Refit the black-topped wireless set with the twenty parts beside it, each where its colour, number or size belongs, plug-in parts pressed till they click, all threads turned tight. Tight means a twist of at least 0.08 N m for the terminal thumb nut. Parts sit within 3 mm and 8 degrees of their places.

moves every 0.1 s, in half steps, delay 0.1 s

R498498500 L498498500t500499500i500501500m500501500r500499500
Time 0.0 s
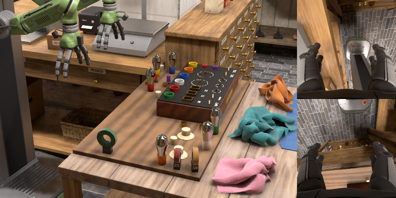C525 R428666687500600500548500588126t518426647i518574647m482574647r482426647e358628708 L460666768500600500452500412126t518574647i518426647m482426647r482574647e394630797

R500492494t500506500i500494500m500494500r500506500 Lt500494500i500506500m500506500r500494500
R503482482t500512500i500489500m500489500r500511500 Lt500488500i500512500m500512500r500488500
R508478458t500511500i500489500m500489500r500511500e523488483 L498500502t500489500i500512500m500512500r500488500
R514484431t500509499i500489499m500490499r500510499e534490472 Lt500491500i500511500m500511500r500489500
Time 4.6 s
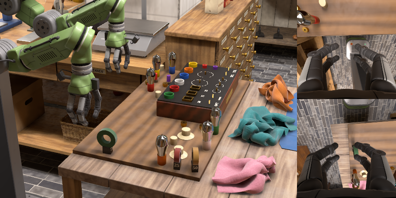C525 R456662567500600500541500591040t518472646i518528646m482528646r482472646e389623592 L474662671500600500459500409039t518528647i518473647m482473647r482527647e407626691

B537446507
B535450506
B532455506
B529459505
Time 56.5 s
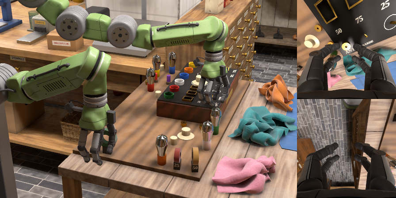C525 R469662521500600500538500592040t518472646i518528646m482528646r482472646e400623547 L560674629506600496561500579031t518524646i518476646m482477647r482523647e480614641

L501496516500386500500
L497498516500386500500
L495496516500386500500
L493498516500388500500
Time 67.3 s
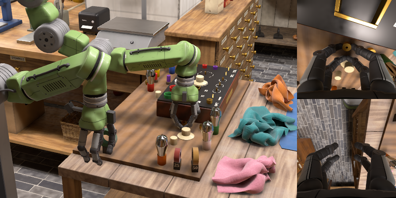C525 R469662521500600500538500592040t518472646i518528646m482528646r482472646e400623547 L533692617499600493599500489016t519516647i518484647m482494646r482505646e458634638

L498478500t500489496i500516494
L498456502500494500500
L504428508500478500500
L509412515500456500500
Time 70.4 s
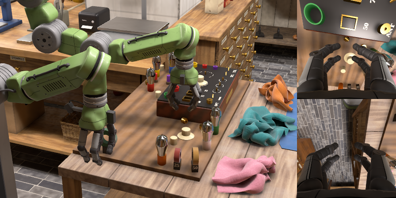C525 R469662521500600500538500592040t518472646i518528646m482528646r482472646e400623547 L532677620504599510593500464030t519523646i518477646m482477646r482523646e456632635

L494526498502518498500
L498512500
L498502500
hold
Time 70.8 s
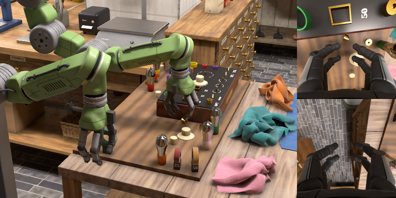C525 R469662521500600500538500592040t518472646i518528646m482528646r482472646e400623547 L531682620506599511588500452030t519523646i518477646m482477646r482523646e454634635

hold
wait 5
L500502506
L501508510
L503514514
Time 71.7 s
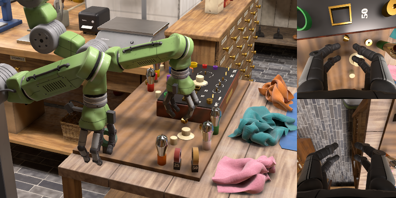C525 R469662521500600500538500592040t518472646i518528646m482528646r482472646e400623547 L531683621506599511588500452030t519523646i518477646m482477646r482523646e454635635

L503520514
L501528510
L500530506
L498528502500498500500i500501500
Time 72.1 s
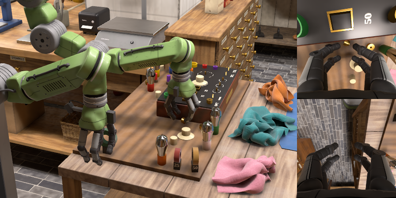C525 R469662521500600500538500592040t518472646i518528646m482528646r482472646e400623547 L532687623506599511588500452030t519523646i518477646m482477646r482523646e455636636

L496524500
L496516500
L498510500t500498500i500502500m500502500r500497500
Lt500496500i500504500m500504500r500495500
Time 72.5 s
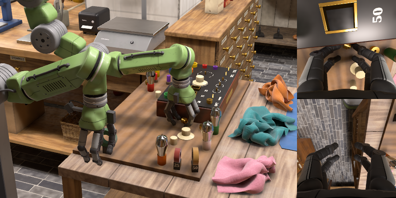C525 R469662521500600500538500592040t518472646i518528646m482528646r482472646e400623547 L532692623506599511588500453029t519523646i518478646m482477646r482523646e454638636

Lt500496500
Lt500496500i500504500m500504500r500495500
Lt500496500i500504500m500504500r500494499
Lt500496500i500504500m500504500r500494499
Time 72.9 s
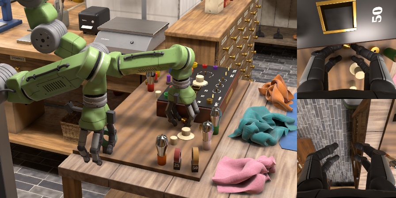C525 R469662521500600500538500592040t518472646i518528646m482528646r482472646e400623547 L532692623506599511588500453020t519518646i518482646m482481646r482521647e454638636

Lt500496500i500504500m500504500
Lt500496500i500504500m500504500r500495500
Lt500501500i500499500m500504500r500496500
Lm500504500r500496500
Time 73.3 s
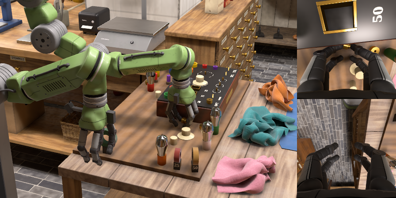C525 R469662521500600500538500592040t518472646i518528646m482528646r482472646e400623547 L532692623506599511588500453014t519515647i518485647m482484646r482516646e454638636

Lm500505500r500495500
hold
Lm500505500r500495500
L498502500m500506500r500495500
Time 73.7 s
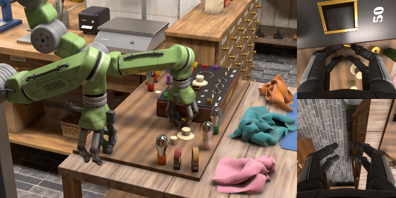C525 R469662521500600500538500592040t518472646i518528646m482528646r482472646e400623547 L532692623506599511588500453017t519517647i518483647m482487647r482511646e454638636

Lr500495500
Lm500507499r500495500
Lm500508499
Lt500499499i500501499m500505498r500499499
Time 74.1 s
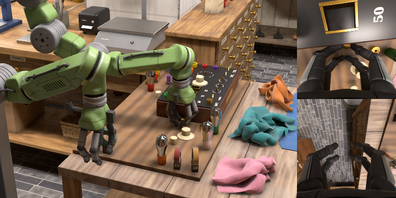C525 R469662521500600500538500592040t518472646i518528646m482528646r482472646e400623547 L532692623505599511588500453017t519517647i518483647m482489648r482505647e454638636

Lt500494498i500508498m500509496r500494497
Lt500491497i500513496m500515493r500489494
L500498500t500490496i500515494m500516492r500486493
L498478500t500491497i500513495m500515493
